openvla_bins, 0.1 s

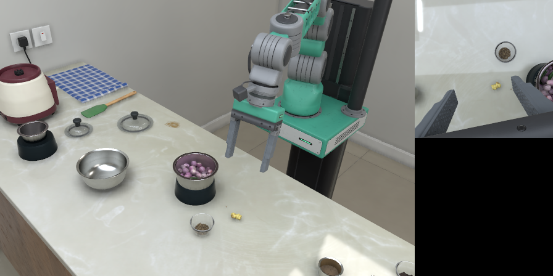R 95 51 949, -17 92 36, -83 -33 45, 85. Camera 1655, 3 -83 -56

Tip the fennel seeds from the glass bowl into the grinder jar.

117 141 133 122 143 146 197
